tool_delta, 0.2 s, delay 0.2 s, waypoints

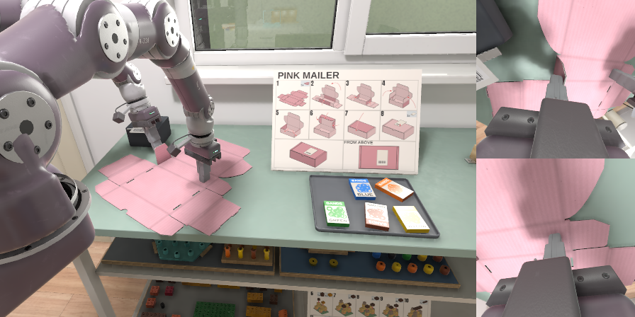R -118 509 733, -4 100 6, 79 6 -61, 0. L -276 464 852, 26 96 -14, 75 -29 -59, 0. Base. Camera 524, -2 52 85, 100 4 0

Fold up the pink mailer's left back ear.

R499500508499501501500 L497530535508499500500 B500500500
